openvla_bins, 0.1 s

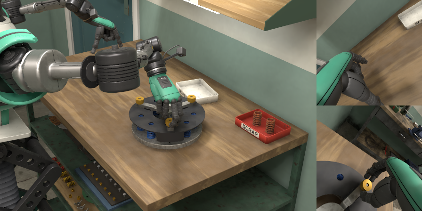R 36 40 1366, -1 88 47, 48 42 -77, 29, tips 15 24 124, 24 68 126, 6 68 126, -10 43 56, -22 42 51. L -193 -220 1737, 1 88 48, -83 27 -48, 72, tips 16 13 123, 15 -106 124, 6 -43 74, -10 -40 66, -22 -39 59. Base. Camera 796, 0 -87 -48

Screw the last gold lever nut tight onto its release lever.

128 128 129 130 90 109 98 128 128 128 129 127 128 129 127 128 128 129 130 129 127 131 128 128 128 128 128 128 192 128 128 128 128 128 128 128 128 128 128 128 128 128 128 128 128 128 128
